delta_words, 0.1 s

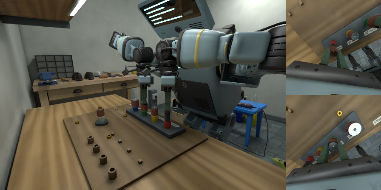R -1 199 666, -1 100 1, -12 -1 99, 29. L 92 187 534, 0 100 0, 18 0 98, 22. Base. Camera 308, -1 25 97, 100 3 0

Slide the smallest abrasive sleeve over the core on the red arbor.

R left 1 down 5 away 1 close 6 L down 9 close 5
